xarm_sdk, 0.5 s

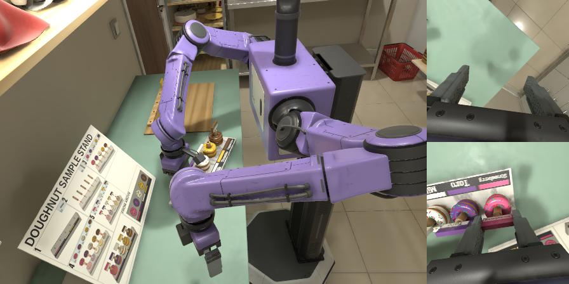R 400 159 108, 0 0 -100, 42 91 0, 49. L 334 440 171, 0 0 -100, -34 94 0, 94. Base. Camera 283 779 780, 0 -76 -65, -99 8 -10
right.set_servo_cartesian([400.1, 159.3, 107.8, 180.0, -0.3, 155.2])
right.set_gripper_position(444)
left.set_servo_cartesian([334.3, 440.1, 170.9, 179.8, 0.0, -159.9])
left.set_gripper_position(850)
base.move(0.0, 0.0, 0.0)

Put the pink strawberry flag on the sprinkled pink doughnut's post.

right.set_servo_cartesian([400.1, 159.5, 106.7, 179.9, -0.2, 154.7])
right.set_gripper_position(580)
left.set_servo_cartesian([334.1, 440.0, 170.9, 179.8, 0.0, -159.9])
